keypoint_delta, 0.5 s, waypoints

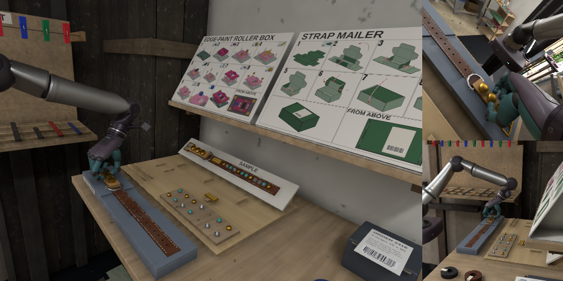R -299 367 693, 0 100 0, -48 0 -88, 12, tips 17 28 106, 17 65 109, 7 43 73, -10 41 65, -21 40 59. Base. Camera 402, 2 30 95, 100 -8 0

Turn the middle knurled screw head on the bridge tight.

R503500502505500472495500529t501508497i502491496m500500495r500500495l501500496
